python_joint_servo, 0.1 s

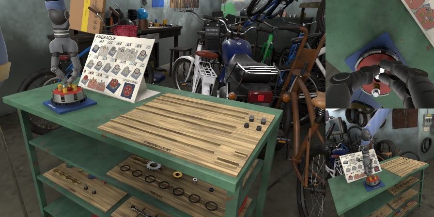R joints 107 -8 -137 85 -41 20 -108, 772 164 109, 1 0 -100, 38 -93 0, 0, tips 0 -11 176, 15 8 177, -15 8 177. Torso joints 785. Base. Camera -170 -511 403, 90 24 -37, 25 -97 0
arm.servo_j([1.873, -0.137, -2.395, 1.482, -0.723, 0.354, -1.877])
arm.gripper.move(0.000)
arm.move_thumb(0.000, -0.011, 0.176)
arm.move_index(0.015, 0.008, 0.177)
arm.move_middle(-0.015, 0.008, 0.177)
torso.move(0.785)
base.move(0.000, 0.000, 0.000)

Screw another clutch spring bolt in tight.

arm.servo_j([1.813, -0.088, -2.297, 1.464, -0.838, 0.303, -1.469])
arm.move_thumb(0.000, -0.009, 0.175)
arm.move_index(0.015, 0.003, 0.174)
